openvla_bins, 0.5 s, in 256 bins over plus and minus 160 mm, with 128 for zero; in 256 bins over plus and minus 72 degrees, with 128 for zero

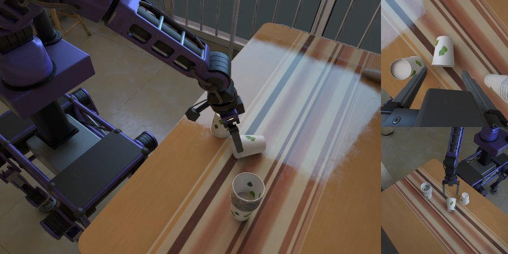R 120 23 804, 28 56 78, 21 75 -62, 80. Camera 732, 0 -64 -77

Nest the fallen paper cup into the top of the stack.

129 130 133 128 127 127 255
